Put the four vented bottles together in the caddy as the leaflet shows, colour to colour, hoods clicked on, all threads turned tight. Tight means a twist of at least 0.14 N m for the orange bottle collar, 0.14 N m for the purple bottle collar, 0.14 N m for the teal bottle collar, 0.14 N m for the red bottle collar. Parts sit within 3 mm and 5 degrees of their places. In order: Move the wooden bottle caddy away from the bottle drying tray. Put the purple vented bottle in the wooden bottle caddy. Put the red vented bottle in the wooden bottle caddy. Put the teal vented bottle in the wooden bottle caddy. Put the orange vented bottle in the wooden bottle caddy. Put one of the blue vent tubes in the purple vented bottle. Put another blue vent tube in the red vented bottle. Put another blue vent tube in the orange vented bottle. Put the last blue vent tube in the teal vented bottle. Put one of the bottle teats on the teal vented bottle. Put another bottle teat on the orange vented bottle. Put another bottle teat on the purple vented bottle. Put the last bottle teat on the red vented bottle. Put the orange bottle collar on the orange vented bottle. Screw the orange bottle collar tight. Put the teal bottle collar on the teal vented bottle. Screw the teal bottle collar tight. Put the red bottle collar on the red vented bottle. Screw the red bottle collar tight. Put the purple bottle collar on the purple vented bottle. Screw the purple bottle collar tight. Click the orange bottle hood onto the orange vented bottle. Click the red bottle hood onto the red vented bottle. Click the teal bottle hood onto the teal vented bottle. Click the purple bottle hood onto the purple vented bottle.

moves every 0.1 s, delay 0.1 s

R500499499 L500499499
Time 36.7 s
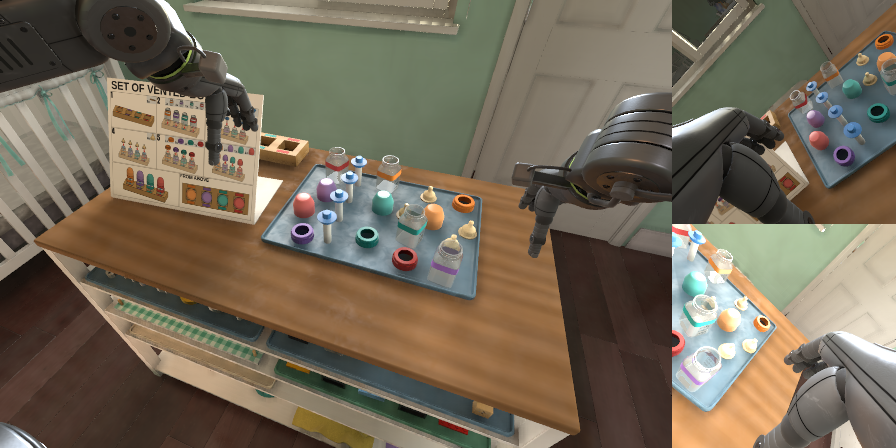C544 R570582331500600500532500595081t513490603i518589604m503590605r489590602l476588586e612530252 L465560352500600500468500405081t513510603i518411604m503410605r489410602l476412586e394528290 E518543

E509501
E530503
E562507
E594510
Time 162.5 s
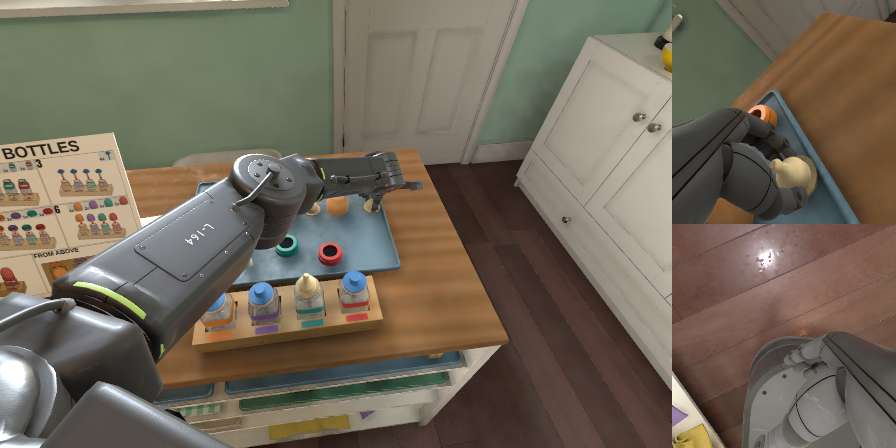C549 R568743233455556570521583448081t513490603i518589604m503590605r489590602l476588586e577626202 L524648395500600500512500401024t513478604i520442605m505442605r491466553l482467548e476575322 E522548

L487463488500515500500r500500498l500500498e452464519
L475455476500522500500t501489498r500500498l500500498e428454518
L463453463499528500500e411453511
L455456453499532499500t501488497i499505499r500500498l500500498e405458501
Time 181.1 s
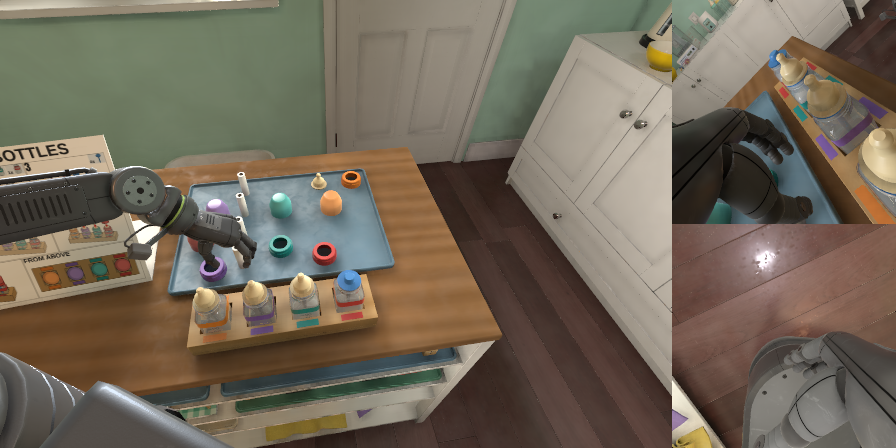C549 R569743233455556570521583448081t513490603i518589604m503590605r489590602l476588586e578626202 L453626335500600500401500487041t513487604i520434605m505434605r492467555l482467550e383557282 E522548

B492494442
B493494442
B494495449
B496496463
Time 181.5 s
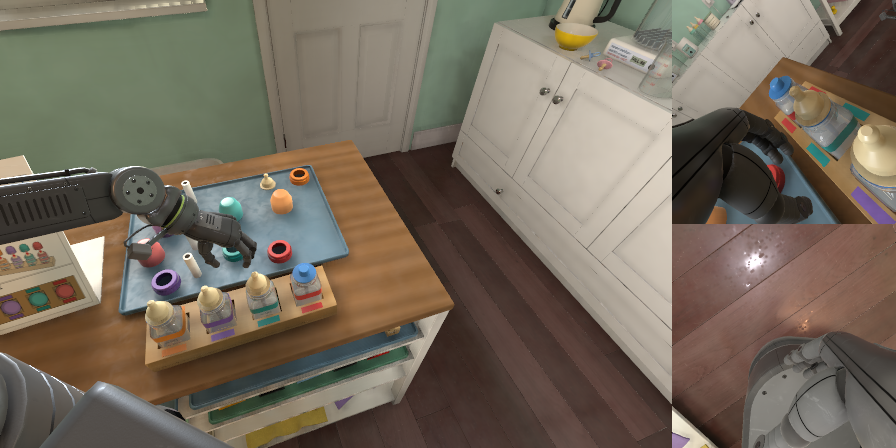C549 R568743234455556570521583448081t513490603i518589604m503590605r489590602l476588586e577626203 L453626335499600501401500487041t513487604i520434605m505434605r492467555l482467550e383557283 E522548

B498498482
B500500489
B502503478
B505505460
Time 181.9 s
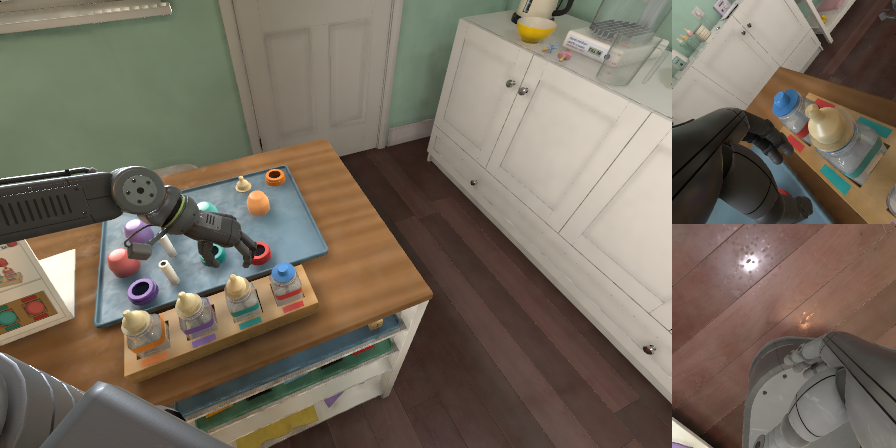C549 R568743234455556570521583448081t513490603i518589604m503590605r489590602l476588586e578626203 L453626335500600501401500487041t513487604i520434605m505434605r492467555l482467550e383557283 E522548

L501500500 B507506447
B507507441
B507507442
B506506450
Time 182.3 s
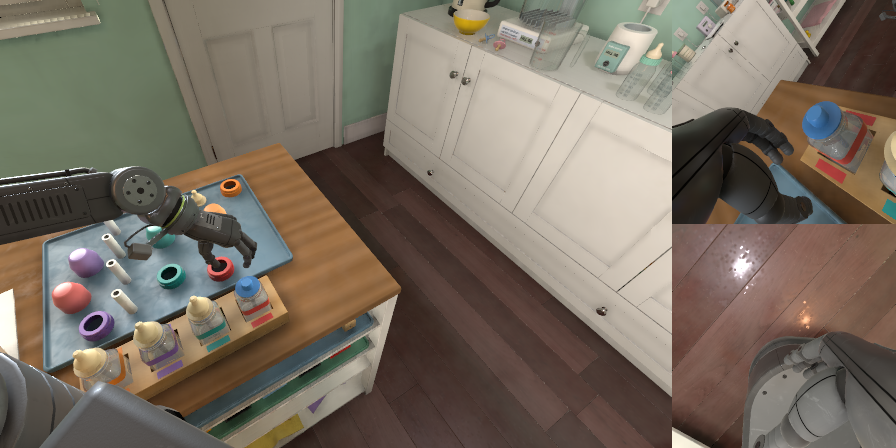C549 R568743233455556570521583448081t513490603i518589604m503590605r489590602l476588586e578626202 L453626335500600500401500487041t513487604i520434605m505434605r492467555l483467550e383557283 E522548

B504504463
B502502481
hold
hold
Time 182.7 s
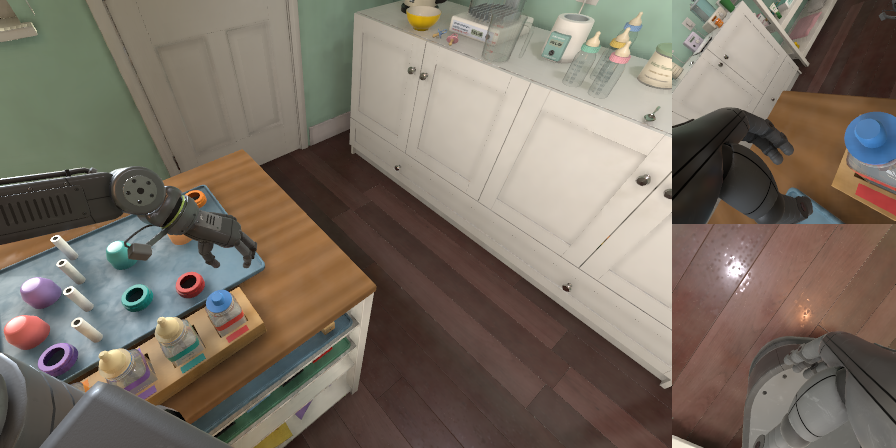C549 R568743233455556570521583448081t513490603i518589604m503590605r489590602l476588586e577626202 L453626335500600501401500487041t513487604i520434605m505434605r492467555l483467550e383557283 E522548

hold
hold
L489494509500493500500
L477488520500486500500
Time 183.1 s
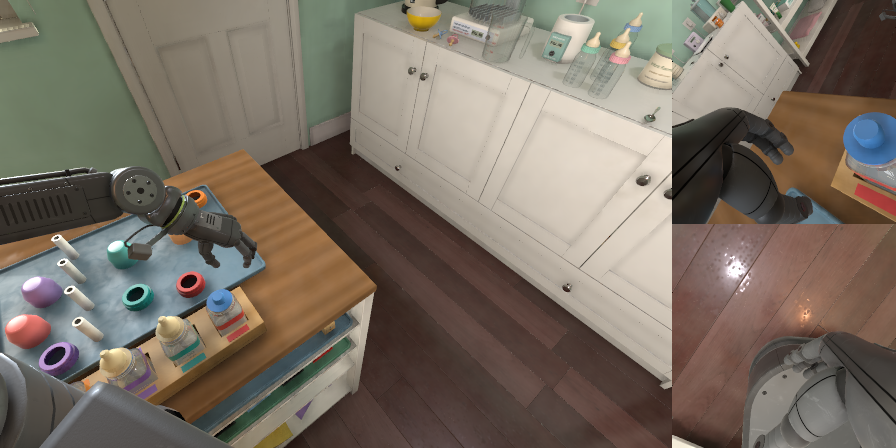C549 R568743233455556570521583448081t513490603i518589604m503590605r489590602l476588586e578626203 L452626336500600500401500486041t513487604i520434605m505434605r492467555l482467550e383557283 E522548

L460488534500477500500
L448491544500471500500
L440496550500467500500
L437500553500465500500
